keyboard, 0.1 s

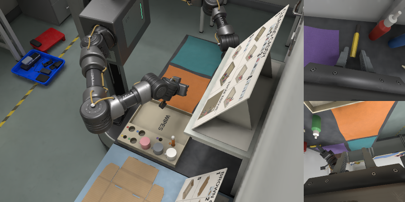R 45 1061 876, 30 71 64, -91 0 42, 41. L 390 1226 953, 48 79 -39, -63 0 -78, 32. Base. Camera 1253, -6 80 60, 100 8 0

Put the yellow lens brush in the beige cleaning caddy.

L> d2 f3 s1 x2
